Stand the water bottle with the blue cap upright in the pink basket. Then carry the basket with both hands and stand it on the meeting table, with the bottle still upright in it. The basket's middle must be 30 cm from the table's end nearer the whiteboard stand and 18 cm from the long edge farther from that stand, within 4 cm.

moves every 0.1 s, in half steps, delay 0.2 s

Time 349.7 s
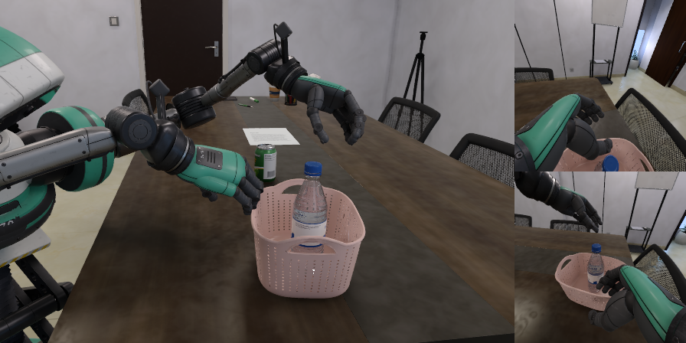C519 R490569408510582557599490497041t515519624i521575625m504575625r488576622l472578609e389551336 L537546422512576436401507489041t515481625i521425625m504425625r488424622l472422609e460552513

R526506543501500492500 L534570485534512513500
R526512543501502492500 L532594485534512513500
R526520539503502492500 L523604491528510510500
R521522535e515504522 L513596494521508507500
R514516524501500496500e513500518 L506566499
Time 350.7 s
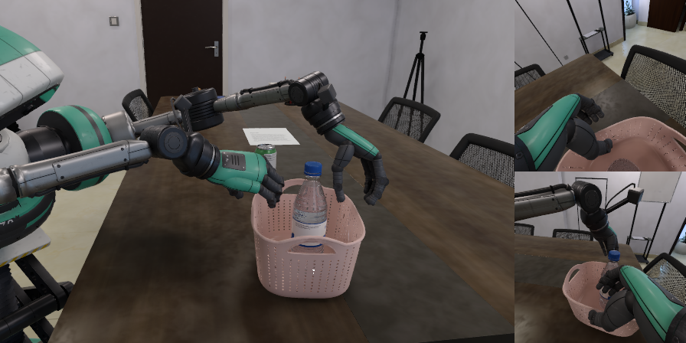C519 R500574423518579558598480497041t515519624i521575625m504575625r488576622l472578609e397552347 L546574419493594468400493503041t515481625i521425625m504425625r488424622l472422609e467549495

hold
hold
R498504500t500503500i500497500m500498500r500497500l500498500 L498502500t500497500i500502500m500502500r500503500l500503500e504510501
R498510500t500505500i500495500m500495500r500495500l500496500 L498508500t500494500i500504500m500504500r500505500l500505500e503512504
R500524500i500495500r500495500l500496500 L500524502i500504500m500504500r500505500l500505500
R500534500500498500500t500504500i500495500m500495500r500495500l500495500 L500532500t500495500i500504500m500504500r500505500l500505500
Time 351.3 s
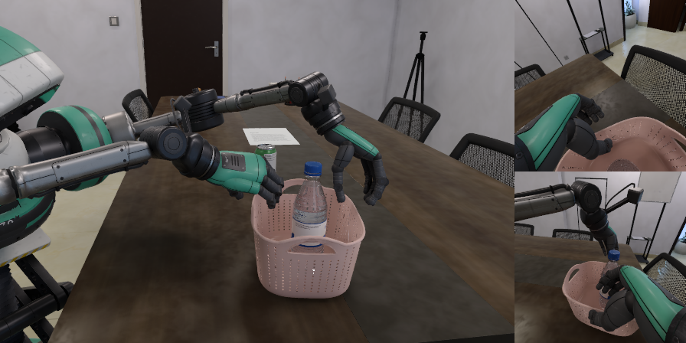C519 R499575423518579558598480497039t515520624i521573625m504574625r488574622l472577609e397552347 L546575419493594468400493503039t515480625i521426625m504426625r488426622l472424609e467550495

R500544500t500504500i500495500m500495500r500495500l500495500 L500542500t500496500i500504500m500504500r500505500l500505500
R500542500t500504500i500495500m500495500r500495500l500495500 L500540500t500495500i500504500m500504500r500505500l500505500
R500530500t500504500i500495500m500495500r500495500l500495500 L500530502t500495500i500504500m500504500r500505500l500505500
R498518500t500504500i500495500m500495500r500495500l500495500 L498516500t500495500i500504500m500504500r500505500l500505500
Rt500504500i500495500m500495500r500495500l500495500 Lt500496500i500504500m500504500r500505500l500505500
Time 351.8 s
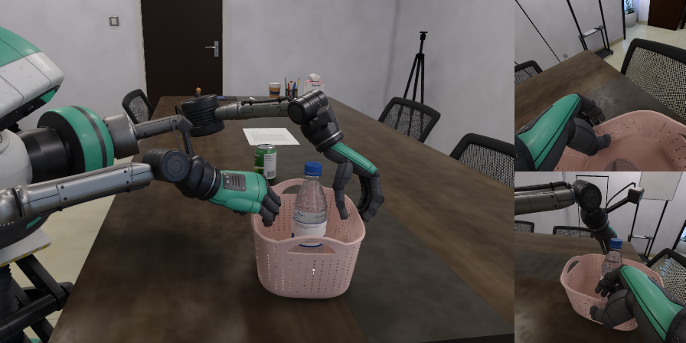C519 R500584423517579559598480497024t515527624i521565625m504566625r488566622l472569609e398556346 L547584419493594468400493503024t515472625i521433625m504433625r488434622l472432609e467553497

Rt500504500i500495500m500495500r500495500l500494500 L498500500t500495500i500504500m500504500r500505500l500505500
Rt500504500i500494500m500495500r500495500l500494500 Lt499495500i500504500m500504500r500505500l500505500
Rt500505500i500494500m500495500r500494500l500494500 Lt499495500i500504500m500504500r500505500l501505500
Rt500505500i500494500m500495500r500494500l500494500 Lt500495500i500505500m500504500r500505500l501505500
Rt500505500i500498500m500495500r500494500l500494500 Lt500495500i500505500m500504500r500505500l500505500
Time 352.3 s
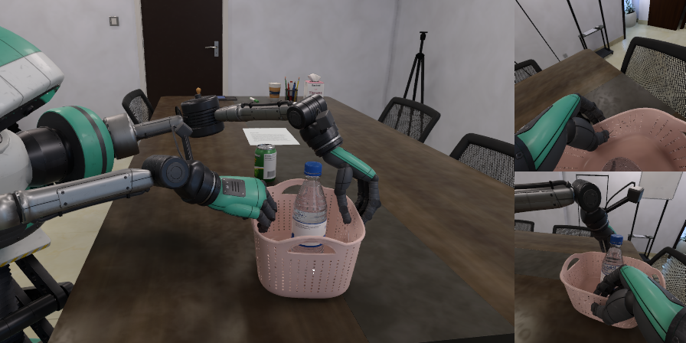C519 R499586423517579559598480497010t515533624i521557626m504558625r488558622l472560609e398557345 L547585419493594468400493503010t515465625i521439625m504439625r488442622l472440609e467554497

Rt500505500i500500499m500495500 Lt500495500i500505500m500504500r500505500l500504500
Rt500505500 Lt500499499i500505500m500504500r500501500l500503500
Rt500507498i500494499m500499499r500495499l501495500 Lt500499499i500505500m500505500
Rt502519492i499488496m500496497 Li500501500m500505500
R500496500t504530485i498482493m501492495r501495498 L500496500t501485495i499506497m500501498r500503499l500502500
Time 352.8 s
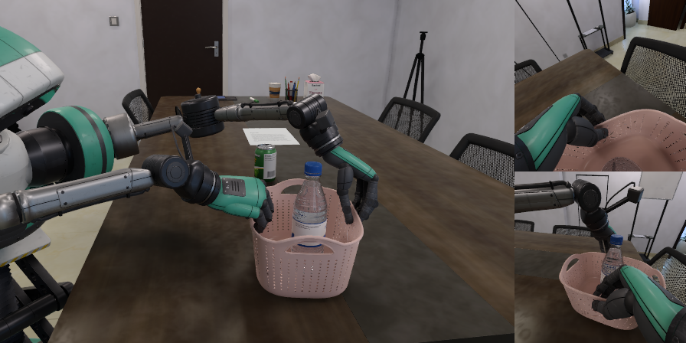C519 R499586423517579559598480497001t515538625i521554625m504552626r487552622l472553609e398557345 L547585419493594467400493503001t515461625i521446626m504445625r487446622l472447609e467554497

R500490500t504533483i498483492r501494497l501498499 L498490500t503472488i499512494m500503497r501504498
R500478500t504533483i497482492m500492496l501498499 L500478500t505464482i499516492m500506496r501505498
R498468502l500498499 L498466500l501503499
R496470501 L498466500m501507496
R496480501 L498478500t504467483i496516492l501503499
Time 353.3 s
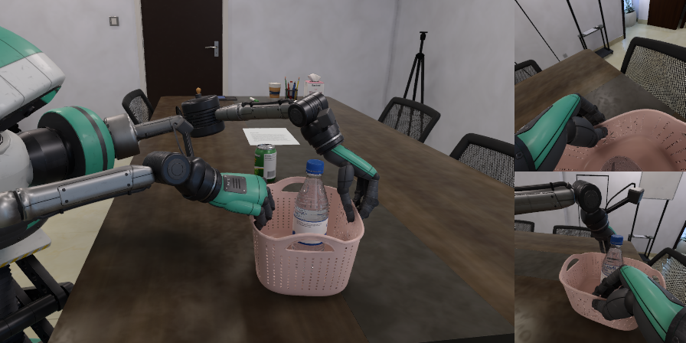C519 R500583423517579559598480498000t516539624i521551626m504551624r487550622l472550610e398557346 L547583419492594468400493503000t515459624i523447625m504446625r488447622l472447610e467554497

L500490500
hold
L498494502
hold
hold
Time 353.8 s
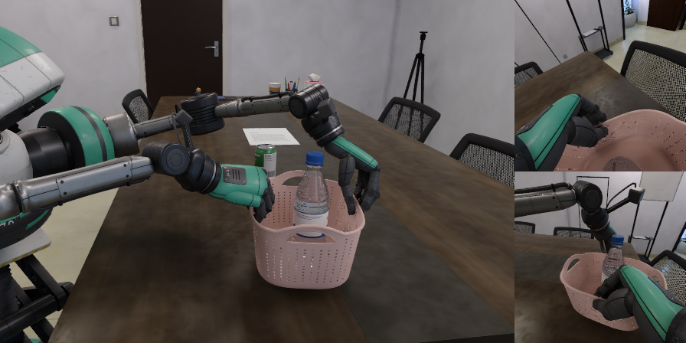C519 R500581423517579559598480498000t515539624i519551626m503551624r487550622l471550609e398555346 L547580419492594468400493504000t516460625i525448625m505447624r488447622l473448610e467552496

R498492500 L498492500
R498484498 L498484500i495516492m500506497r501505498l502503499
R494466499 L494466503500498498500
R486454500500500500500 L486450504500496498500
R474450500498496500500 L475446508500494500500i502515493
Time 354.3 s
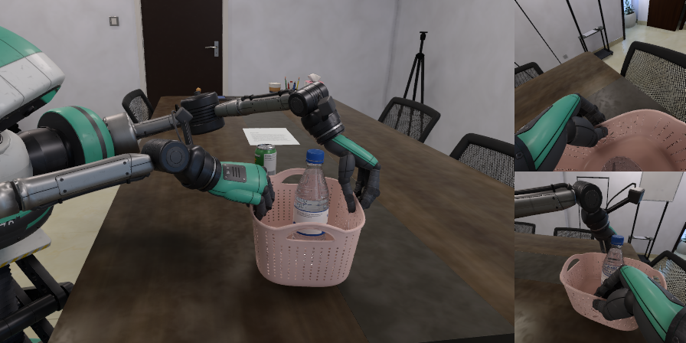C519 R500579423517579559598480498000t515539624i519551626m503551625r487550622l471550609e397555346 L547579419492594468400493504000t515459624i519447625m504447624r488447622l473448610e467552496

R462456500498492502500t504532483i500481491m502493497r502494497 L461454512500490500500
R445472498500490502500 L446470518500486500500
R431486498500488500500 L431484524500484500500e483506551
R417496498500484500500 L415494529500482502500
R409498499500480502500e459502453 L407494530500478502500
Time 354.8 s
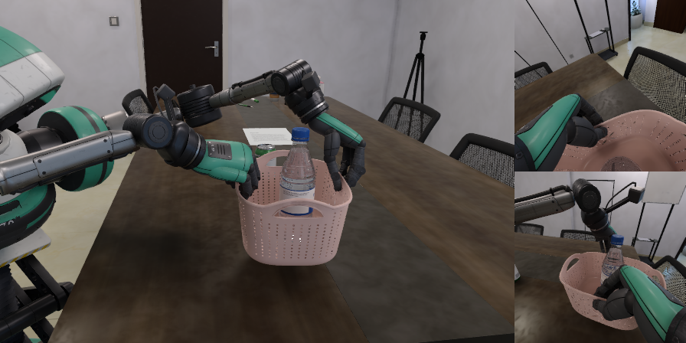C519 R491570423513579559598480504000t515539624i520551626m504551625r487550622l471550610e394552343 L538569422496594467400494497000t514459624i517448624m504447624r488447622l472448610e465548500

R407498499498480502500 L403496530500478502500
R405498500498480502500 L402496533500478500500
R405498500498478502500 L400498533500478502500
R407500497500478502500 L400496533500478502500r500505497l501503498
R409500497500478502500 L401496531500478502500e482514531
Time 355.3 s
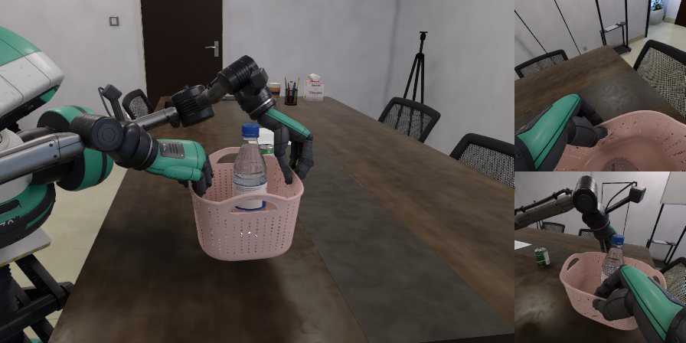C519 R468570423503579561596480520000t515539624i520551626m504551625r487550622l471550610e384553331 L515569429502594467402494480000t514460624i517448624m504447624r488447622l472448610e459551514

R413504499500480502500 L403500530500478502500
R421516499498482502500 L411516529502480502500
R431532500498484502500e464520475 L423530525502482502500
R445548500500488500500 L438548521500484502500
R462556500500490500500 L456556515500488502500
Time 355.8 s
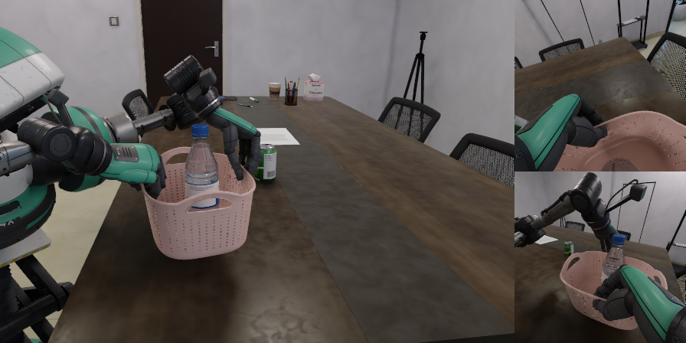C519 R447572422492579560591481537000t515539624i520551626m504551625r487550622l471550609e374559322 L492571437507594467407495464000t514460624i517448624m504447624r487447621l472448609e454554522

R476554500 L473554510500492502500
R488544500 L486544504
R494530501 L494530503
R498518500 L498518502
R500510500 L500508502i503516493m500505498r501504498l501503499
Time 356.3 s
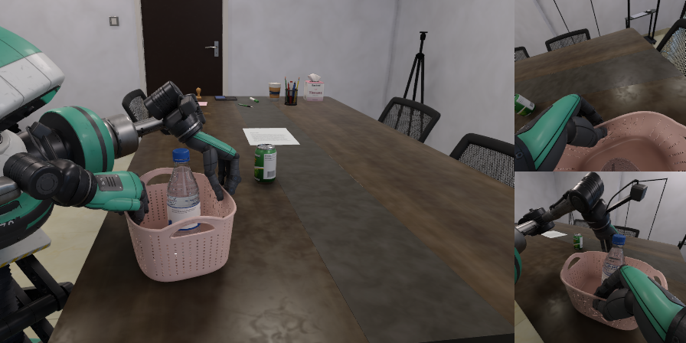C519 R439584422489579560589481542000t515539624i520551626m504551625r487550622l471550609e369565319 L483584439509594467409494458000t514460624i517448624m504447624r487447621l471448609e451559527

R500508498498500502500 L500504500
hold
Rt503531484i499480490r501495498
hold
hold
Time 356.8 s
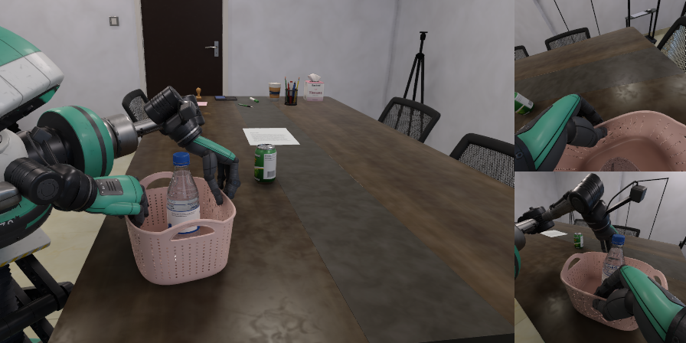C519 R439585422489579560588480542000t515540624i521552626m504551625r487550622l472550609e368567319 L483585440509594467409494458000t514459624i517448624m504447624r487447621l471448609e451560527

R500506500500500500500t501516494i499489496m500497499r500497499l501499500 Lt502482493i502510496m500503499r500502499l501502500
Rt499500500i499500500m500499500r500500499l499500500 Lt500499500i499500500m500501500r500501500l500501500
Rt500499500i499501500m500501500r500501500l500501500 Lt500501500i500499500m500499500r500499500l500499500
Rt500499500i499501500m500502500r500502500 Lt500501500i499498500m500498500r500498500
Rt500498499i500501499m500502499r500502500l500502500 Lt500501499i500498500m500497500r500497500l500497500
R500498500t500498499i500502499m500502499r500503500l500503500 Lt500501499i499497500m500497500r500497500l500497500
R500492500t499492500i500509499m500509500r501511500l499513500 L500494500t501509499i500491500m500492500r500492500l501492500
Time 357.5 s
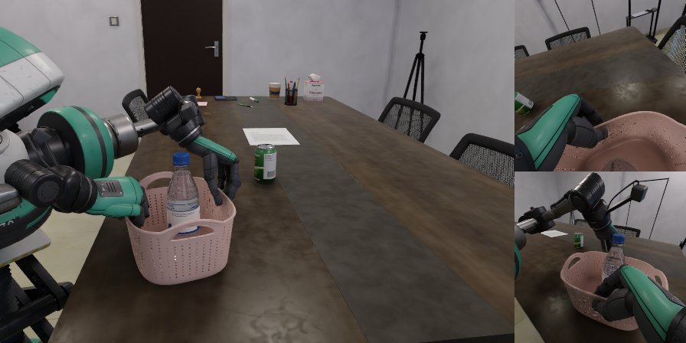C519 R439586422489579560588480543001t516538624i520554626m504553626r487552622l472551610e368567319 L483585440509594468410494458001t514463625i517446625m504446625r487446621l471447609e451560527

R500484500t499487501i500517499m500512500r500516500l500515500 L500484500t501513500i501486501m500489501r501492499l500487500
R500462500t500483501i500517500m500517501r500518500l501519500 L498460500t501516500i502485500m500485500r501488500l500483500
R498438500t500482500i501517500m500514500r500517500l500515500e503466504 L498438502t501517500i503485500m500484500r500486501l500481500
R488418498t500485500i501513500m500515500l500514500 L503418508t500514500i503484500m500485500r500483501l501485500
R475416494t500492500m500511500r500510499l500510499 L508416515t500509500i503489500
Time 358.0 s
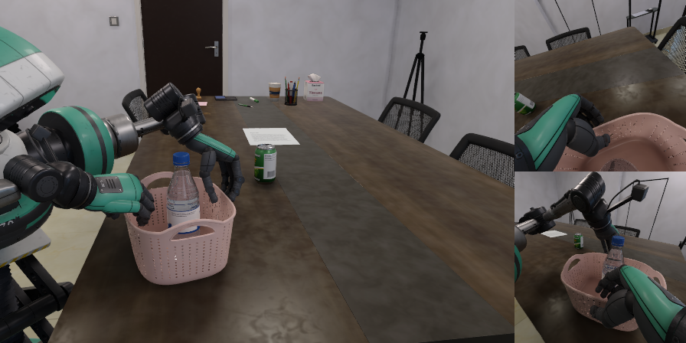C519 R439583422489579560588480542029t515525624i520570625m504566625r487568622l472568610e369566319 L483582439509594468410494457028t515475624i517432625m504433625r488435621l471432610e451558526

R449434483i500504500l501507499 L516434528r500492499l501494499
R432458476l500505500 L522458537i501499500
R438482477r500501500 L519482536l500498500
R460494486 L513492522
R481500495 L508500511
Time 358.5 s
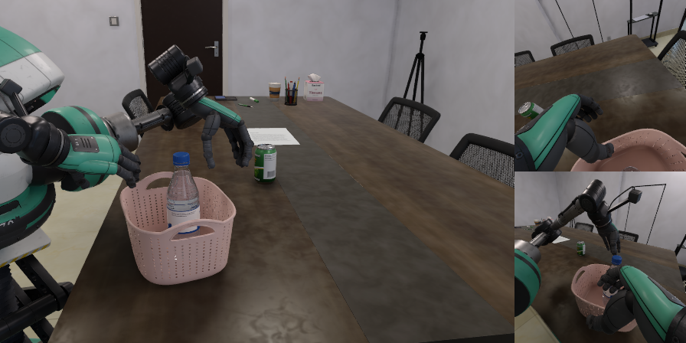C519 R430566419489579560589480542057t515511624i521583625m504582625r487583621l473585609e362559317 L486565444508594468410494457057t515489624i521417625m504418625r488417621l473415609e451555526

hold
hold
hold
hold
hold
hold
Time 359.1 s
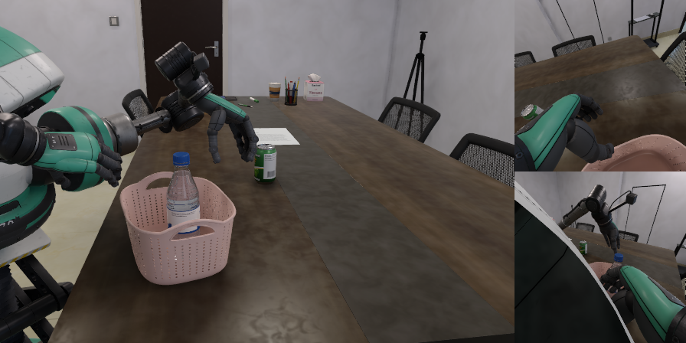C519 R425565417489579560588480542057t515511624i521583625m504583625r487584621l472586610e358560315 L488565448509594468410494457057t515489624i521417625m504418625r488416621l473414609e450556528

L500502498
hold
hold
hold
hold
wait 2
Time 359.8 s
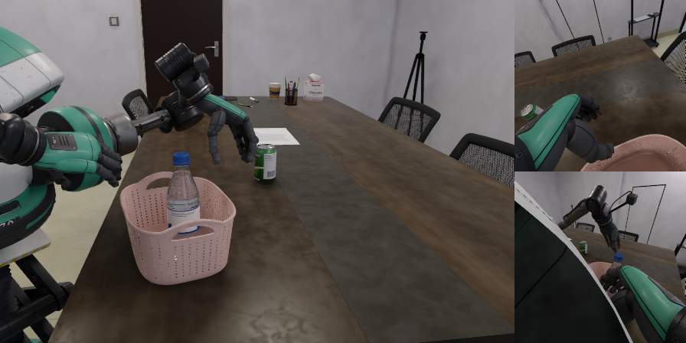C519 R425565417489579560588480542057t515511625i521583625m504583625r487584621l472586610e358560315 L488565447509594468410494457057t515489624i521417625m504418625r488416621l473414609e450556528

hold
hold
hold
hold
hold
